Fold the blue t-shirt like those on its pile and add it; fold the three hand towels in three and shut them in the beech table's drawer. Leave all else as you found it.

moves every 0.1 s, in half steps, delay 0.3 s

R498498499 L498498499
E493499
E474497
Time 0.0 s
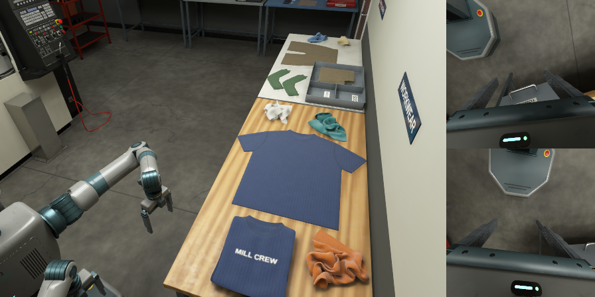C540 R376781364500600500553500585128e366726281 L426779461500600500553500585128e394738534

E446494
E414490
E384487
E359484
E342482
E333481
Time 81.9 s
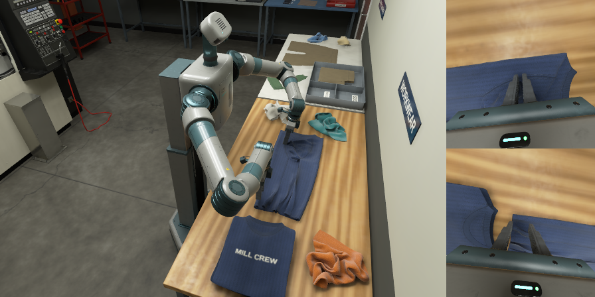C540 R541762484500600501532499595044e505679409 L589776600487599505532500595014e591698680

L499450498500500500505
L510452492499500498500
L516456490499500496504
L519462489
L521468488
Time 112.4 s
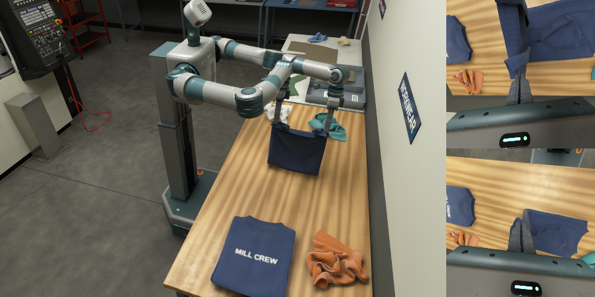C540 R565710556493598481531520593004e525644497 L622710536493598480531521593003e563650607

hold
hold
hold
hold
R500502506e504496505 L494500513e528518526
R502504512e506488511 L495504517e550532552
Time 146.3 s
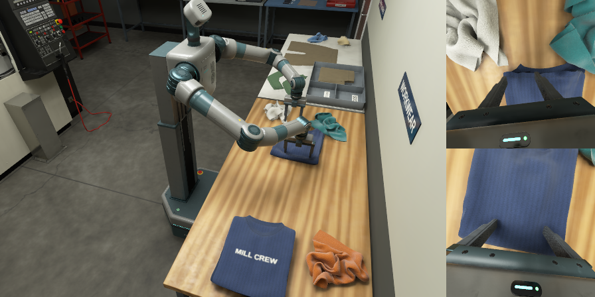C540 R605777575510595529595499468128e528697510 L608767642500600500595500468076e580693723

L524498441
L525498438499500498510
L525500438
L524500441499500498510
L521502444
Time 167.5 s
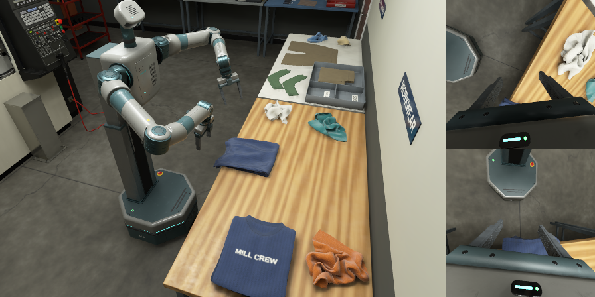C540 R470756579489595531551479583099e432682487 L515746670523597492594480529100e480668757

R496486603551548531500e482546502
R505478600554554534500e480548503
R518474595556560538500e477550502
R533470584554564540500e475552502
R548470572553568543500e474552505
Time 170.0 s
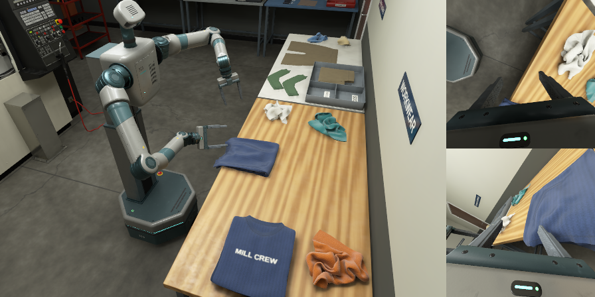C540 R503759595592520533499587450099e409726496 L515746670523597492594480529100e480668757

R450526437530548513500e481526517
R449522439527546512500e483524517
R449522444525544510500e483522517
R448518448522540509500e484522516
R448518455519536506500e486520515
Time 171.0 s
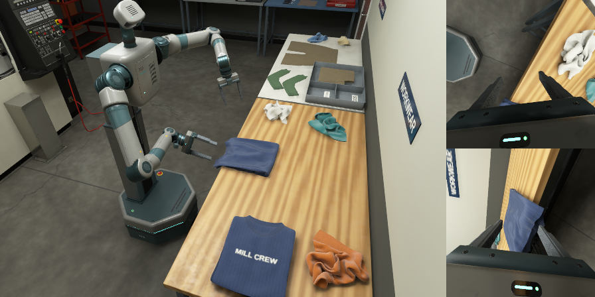C540 R484769571593533482466594500099e400736501 L515745670523597492594480529100e480669757

R476504485505514502500e496506506
R483502489e498504505
Re501502502
R494500496
hold
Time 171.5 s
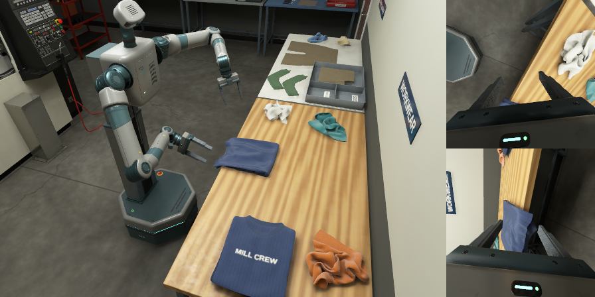C540 R477771566588537471464593511099e398739503 L515745670523597492594480529100e480668757

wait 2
L496500495499502498500
L495504487501502496500
L493510475501506491500
L491516461500508487500
L488524447500512483500
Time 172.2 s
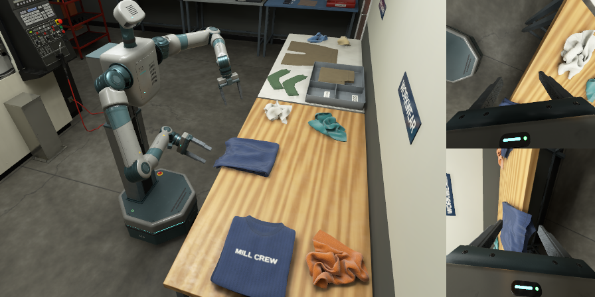C540 R477771565588537471464593511099e397739503 L515746670523597492594480529100e480669757

L486530437502514480500
L484532431500516477500
L484532429500518477500
L484532429500518475500
L484530429502518474500
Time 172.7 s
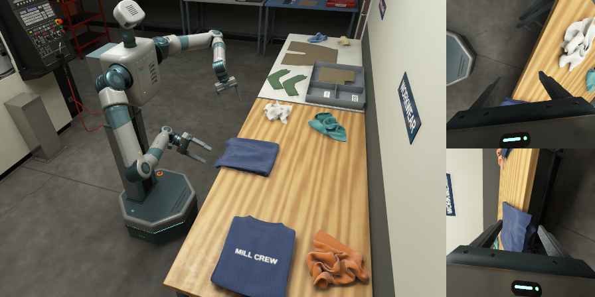C540 R477771565588538471464593511099e397739503 L514750662532594491593471523100e485673752

L483530434502518474500e531550436
L483528434500518475500e527548438
L483528438500518475500
R498498501 L484526442500518475500
L485524444502516474500
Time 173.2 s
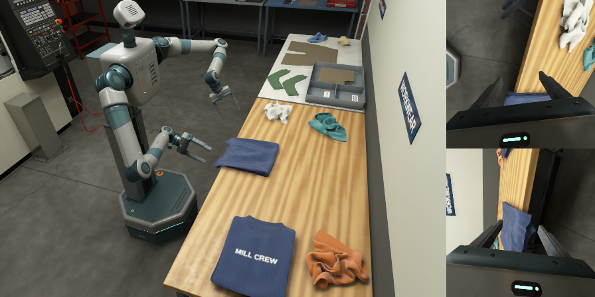C540 R477771565588538471464593511099e397739503 L511757648547587487588455511100e492684739

L486522448502514474500
L485520450503510471500
L482520453502510470500
L480518454502508470500
L479516457500508470500
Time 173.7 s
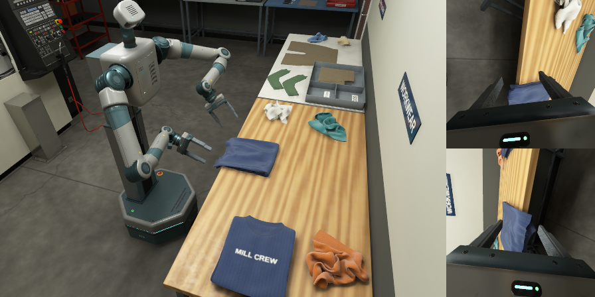C540 R477771565588538471464593511099e398739503 L509763635560578481579439500100e495695727

L477516459500508470500e495554438
L474516462502508470500e493550439
L472514463502510470500
L471514466502508470500
L472510468500508470500
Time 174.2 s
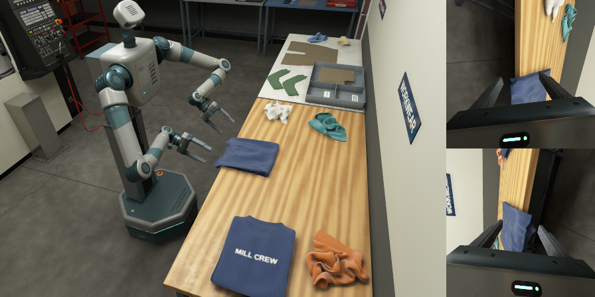C540 R477771565588538471464593511099e398739503 L505767626574564477564424495100e495708714

L471510472501508472500e476552462
L475506477502508476500e474548475
L477506483502506480500e472544486
L483504487501504485500e475536496
L489502493500502489500e479526501
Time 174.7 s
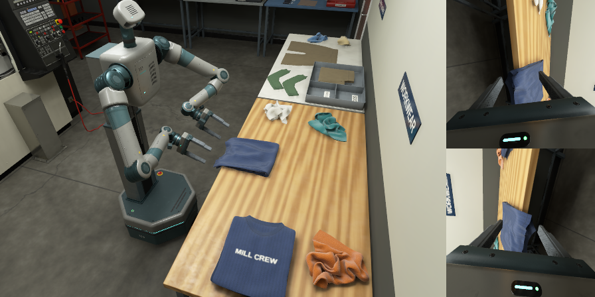C540 R477771565588537471464593511099e397739503 L500770618584547473546412490100e492718702

L494500496500502494500e487516505
L497498499
hold
hold
hold
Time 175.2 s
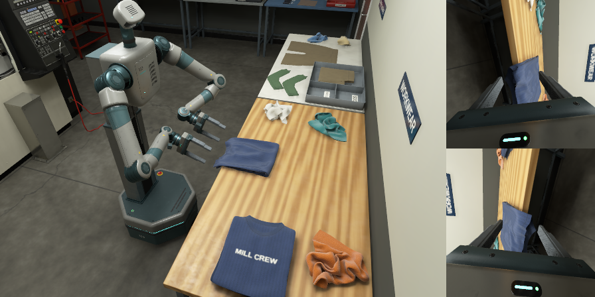C540 R477771565588537471464593511099e398739503 L496771616588538471536407488100e487726701

hold
hold
L499498503
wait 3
R500500500502502499503 L501502502e496504506
R504504499502502499505 L503504501500500500503e489508512
R508510497 L505510502e485512518
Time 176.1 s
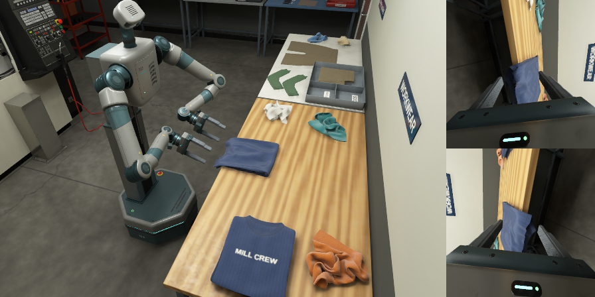C540 R477771565588537471464593511099e398739503 L496771616588537470535407488100e486726701

R513514495500500500504 L508514504500500500505e484510520
R518518492 L515520505
R522522490500500500505 L518524504500500500504
R526524489 L522524503
R526524489500500500503 L523524500500500500504
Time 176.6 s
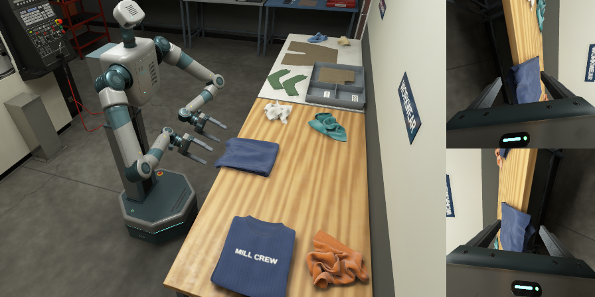C540 R479773565588538470464593512108e398739503 L498773616588537471536407488108e484728704

R528520488 L525522498
R528518488 L524518496
R530516489 L525516493
R530514489500500500503e519492500 L529514492
R531512491 L530512489
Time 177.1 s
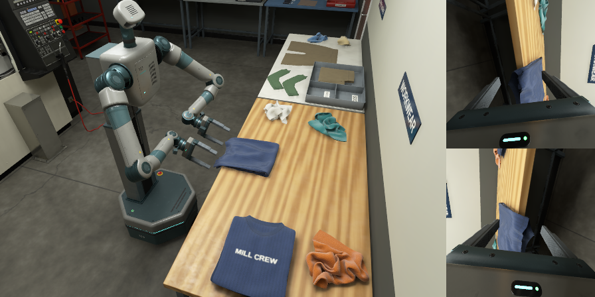C540 R485779562588537470465593512116e399738503 L503779616588537471535407488116e484728706

R532510489 L532510489500500500504
R532508489 L532506489e514488491
R532504489 L532504489
R530502489 L532502489
R532500489 L532500489
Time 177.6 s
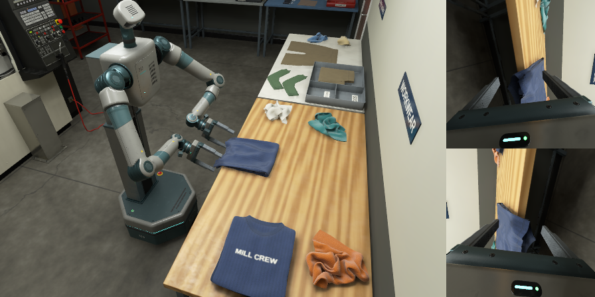C540 R491781560588537470465593512119e402737503 L509782614588537471535407488120e485727705

R534498488 L536498487
R536496487 L536496487
R534496488 L534498488
R528498490e519488500 L528498490500502500497
R519496493 L519496493
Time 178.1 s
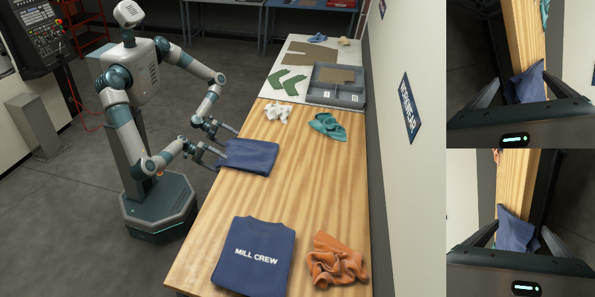C540 R499782557588537470465593512119e404736503 L517782612588537471535407488120e487725704

R510494499500500500493 L509494497500500500495
R501492502 L502492499
R494490502500500500493 L494490502500500500494
R489488504 L489486504
R486486503500500500493 L487486505500500500493e504494501
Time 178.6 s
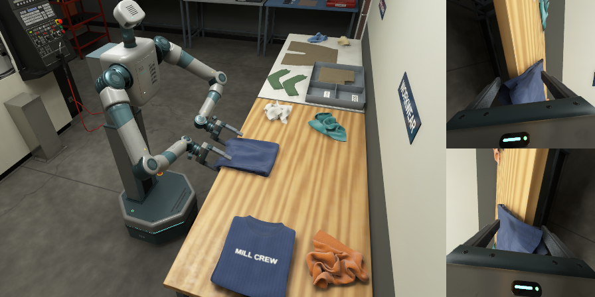C540 R504782556588538470464593512112e407734503 L522782610588537471535407488112e488723703

R485486505 L487486505e506494498
R487488505500500500493 L487488505500500500493
R487490505 L487490505
R487492505500500500492 L487492505500500500492
R489492504 L487494505
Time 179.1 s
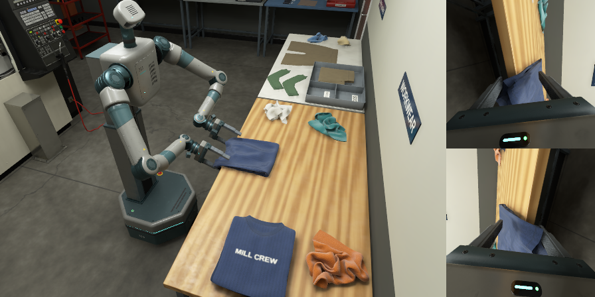C540 R501779557588538470464593512093e407733502 L520779611588537471536407488092e489722704

R489494504500500500490 L489494504500500500490
R491492503 L491494503
R491492503499500498490 L491492503500500500490
R492492501 L492492503
R494494500500500500490 L492492503499500498490
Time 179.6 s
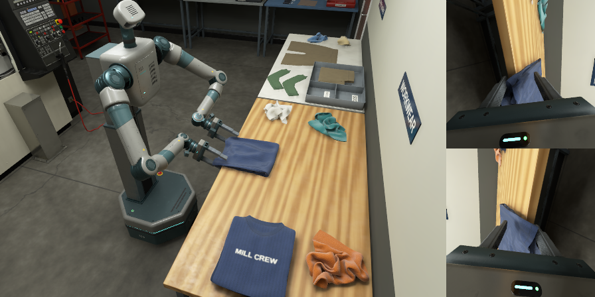C540 R499778557588538470464593512075e406734502 L518778611588538470536407488074e489722704

R494492500 L494492502
R494492502500500500491 L494494502500500500491
R494492502 L494494502
R494494502499500498491 L494494502500500500491
R494494502 L494494502
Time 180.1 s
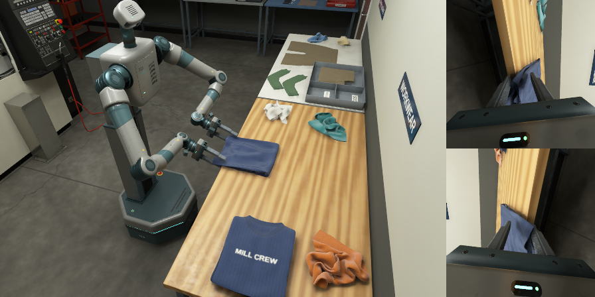C540 R498777557588538470464593512046e405734502 L516777612588537470535407488046e489722705

R494494502500500500492 L494494502500500500490
L494494502500500500490
R496496501500500500491 L496494501500500500490
R496500501 L496498501499500498490
R494502502500500500490 L494502502499500498490
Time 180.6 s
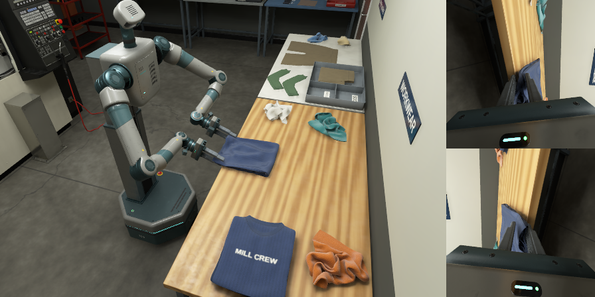C540 R497776558588537470465593512029e405734502 L516776612588538470536407488027e489722705

R494506502500500500490 L494506502
R495506504 L494506502
hold
R496504501 L496504501
hold
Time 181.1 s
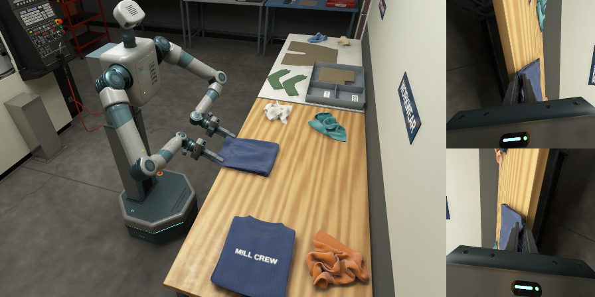C540 R497776558588538470465593512011e405734502 L515777612588537470535407488012e488723705

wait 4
R499498503
hold
hold
R498498501500500500496 L498498501500500500494
hold
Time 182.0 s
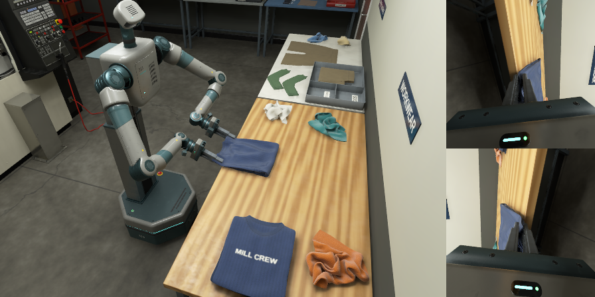C540 R496777558588537470465593512011e404735502 L515777613588537470535407488012e488723705

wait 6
R498496501 L498496501
R500492500 L500492500501500502500
R502482499501500502500e513488495 L502482499
R506472498501500504500 L506472498501500504500
R509458497501500504500 L509458497501500504500e520472497
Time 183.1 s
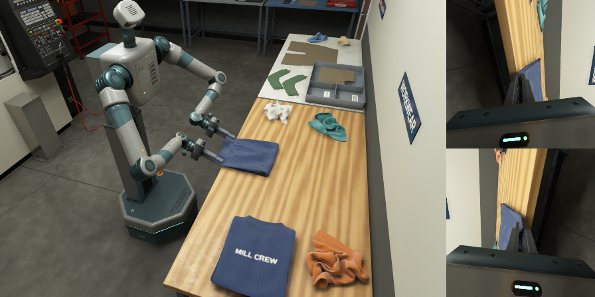C540 R497777558588537470465593512009e404735502 L515777613588537470535407488008e488723705

R513448495502500506500 L513446495502500506500
R515438495502500506500 L514438493505500507500
R518434496503500508500 L516434492503500508500
R519432493503500508500 L518432492503500508500
R519432493503500508500e535462486 L519430493503498508500e527454499
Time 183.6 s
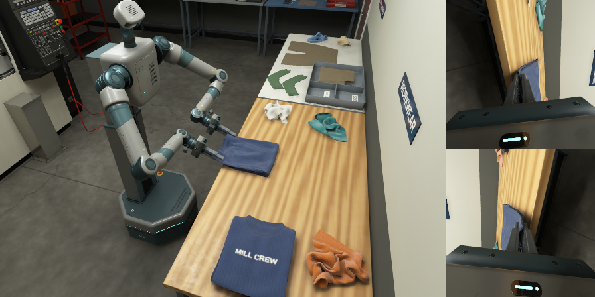C540 R498771558587540471462592513009e407732500 L516772612587540471538408487008e491719705

R519430493503500508500 L520432495503498508500e528452496
R519432493503500508500 L519432493503500508500
R519432493501500510500 L521432493503500508500
R519434493502500512500 L521432493503500509500
R521432493504500511500 L519432493504500511500
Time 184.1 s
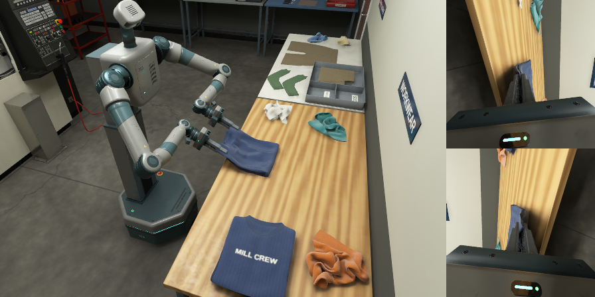C540 R502758557585545472457589515009e413724497 L520758611584546472543411486008e496710705

R521432495504500511500 L521434493505500513500
R521434493505500513500 L521434493505500513500e525440493
R521434493505500513500 L521434493505500513500
R523434492505502513500 L521434493505500513500
R521434493505502513500 L521434493505500513500
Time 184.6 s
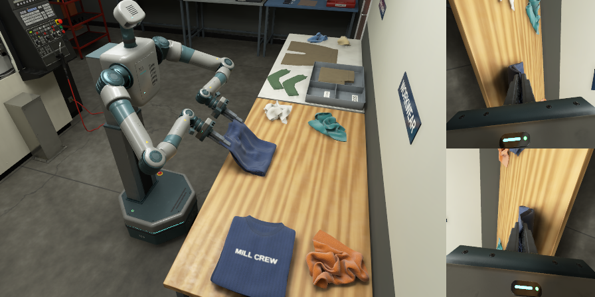C540 R507744555581552473450585517009e420716495 L525744609581552473550415483008e501700705

R521434495505500513500e539446497 L523434492505500513500
R521434493505500513500 L523432492505500513500
R521432493504500511500 L521432493505500513500
R519432493504500511500 L519432493505500513500
R517432494505500513500 L517432494505500513500
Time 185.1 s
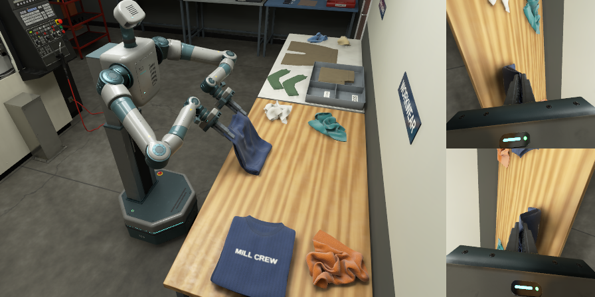C540 R512731553575561475442579520009e428706494 L530731607575561475558421481008e506688704

R515432495505500513500 L517432494504500511500e512442492
R515432495505500513500 L515432495504500511500
R515430495505500513500 L515432495504500511500
R515430495505500513500e529438503 L513432495505500513500
R513430495504500511500e528422501 L513430495505500513500
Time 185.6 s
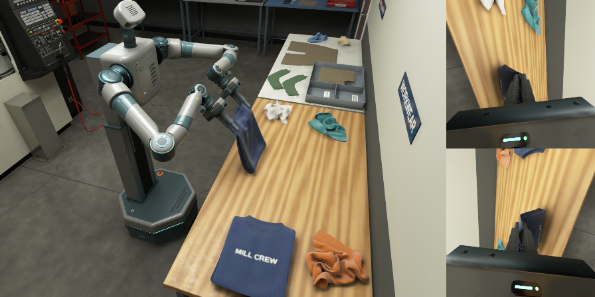C540 R517716552568569477435572523009e436693494 L535716606568569477566428478008e509674703

R511430496504500511500e524406496 L513430495505500513500
R511430496504500511500e519402493 L511428494505500513500
R511430496505500513500e515400495 L511430496505500513500
R511430496505500513500e512402498 L509428497504500511500
R509430497505500513500e512410504 L509430497504500511500
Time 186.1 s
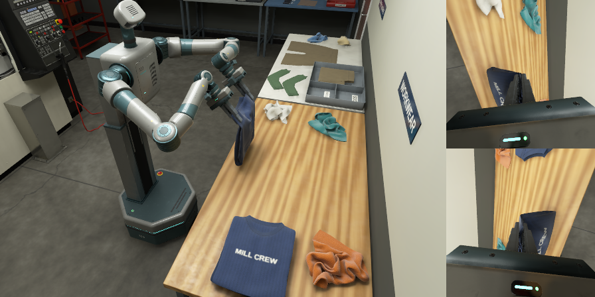C540 R520703551562575479429566524009e441681494 L538703605562576479572435476008e510665701

R508430497505500513500 L509432497504500511500
R506436498504500511500e506424506 L508436497504500511500e502472487
R505444496503500509500e502432506 L506444498503500509500e501466478
R505456496503500508500e501446504 L504456499503498508500e500472481
R501468497 L502468499
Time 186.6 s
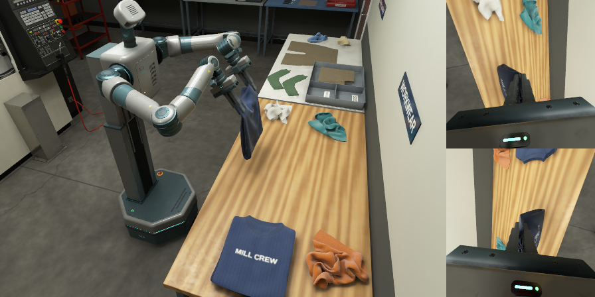C540 R523689550555581481423558526009e443661494 L541689604555582482577442474008e511655698

R500480500 L499480498501500504500
hold
L498494501
hold
hold
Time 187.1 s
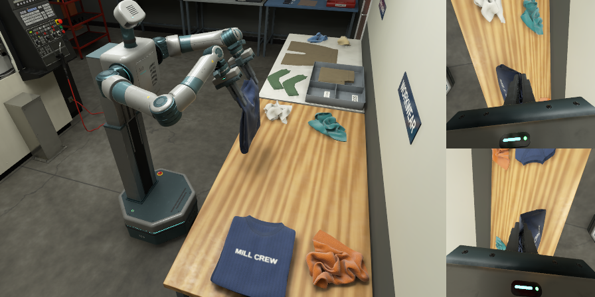C540 R524680549550585483420553527009e444651495 L542680603550585484580447473008e511649695

hold
hold
hold
L496498501
hold
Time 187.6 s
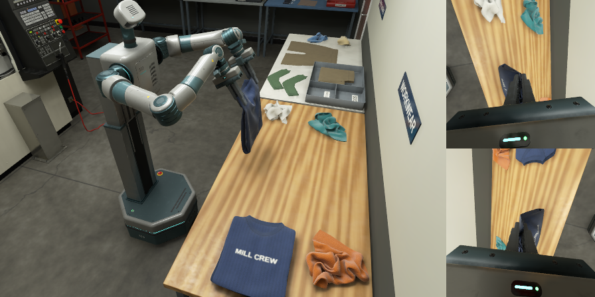C540 R524680549551585483420553527009e444650495 L542680603550585484581448473008e511649695

hold
hold
hold
hold
hold
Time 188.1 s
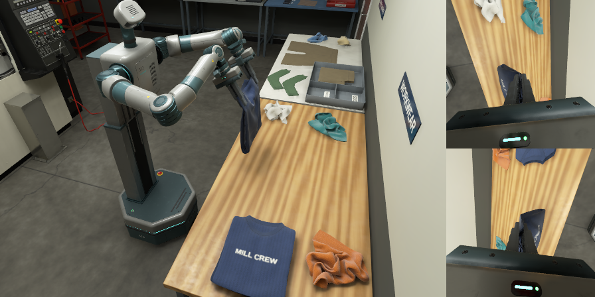C540 R524680549551585483420553527009e444650495 L542680603550585484581448473008e511649695

hold
hold
hold
hold
hold
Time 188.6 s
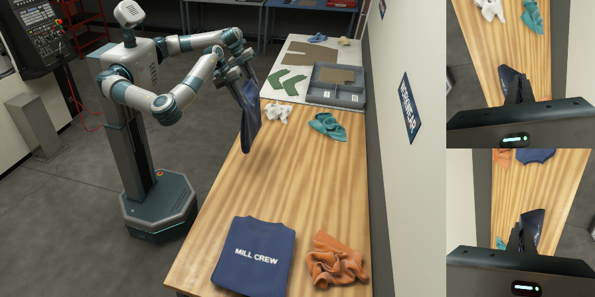C540 R524680549551585483420553527009e444650495 L542680603550585484581448473008e511649695

hold
B501498500
B505494500
B511489500
R498500494501500502500 B517483500
B522477500
B526471500
R497498497 B531466500
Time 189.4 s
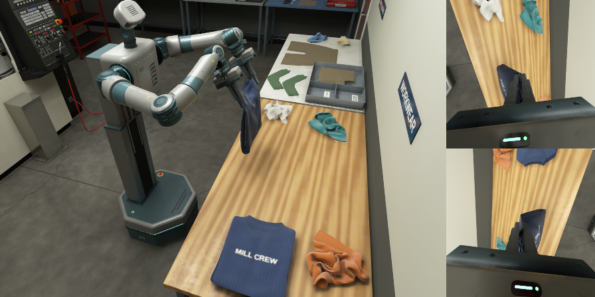C540 R526680545551584482420554527009e446651490 L544680599550585483581447473008e513649690

B535461500
B539458500
B542454500
B546451501
B548448501
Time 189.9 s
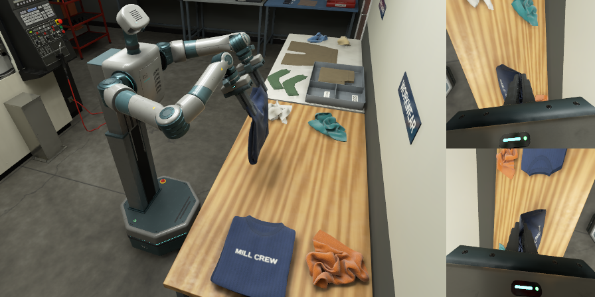C540 R535680525550585483420553527009e454650473 L553680579550585484581447473008e520649673

B550447500
B550445500
B551445500
B551445500
B550446500
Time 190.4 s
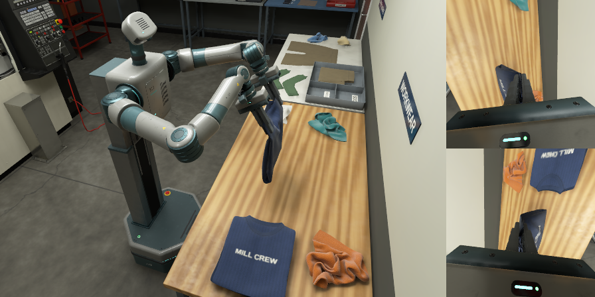C540 R551680488550585483420553527009e471650434 L569680542550585484581448473008e537649634

B549447500
B547449500
B544452500
B541455500
B538459500
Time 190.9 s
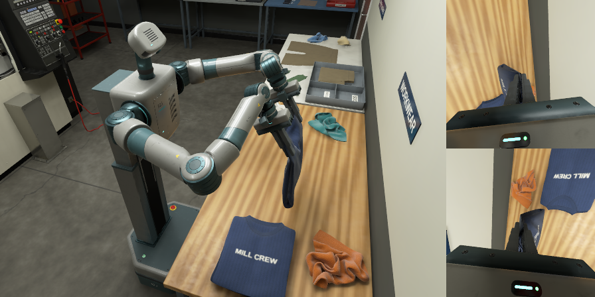C540 R566680453550585483420553527009e486650400 L584680507550585484581448473008e553649599

B534463500
B529468500
B525474500
B520479501
B514485500
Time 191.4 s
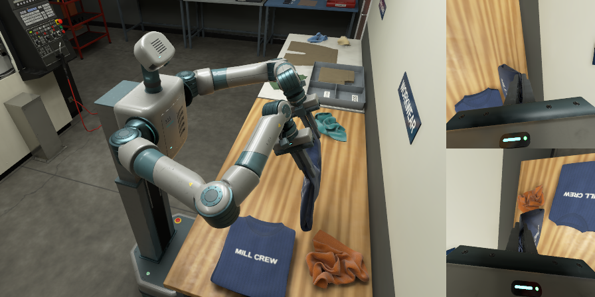C540 R577680429550585483420553527009e495650378 L594680483550585484581448473008e562649578

B508491500
hold
L496496506
hold
hold
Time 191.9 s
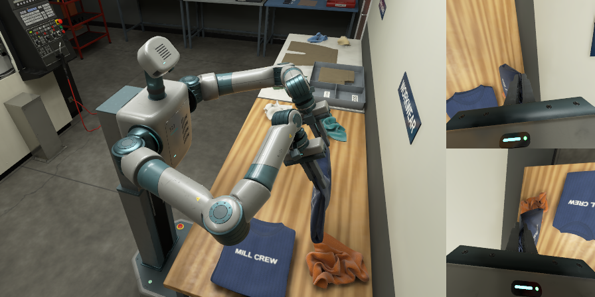C540 R581680419550585483419553527009e501650365 L599680473550585484581448473008e567649565

hold
hold
hold
hold
hold
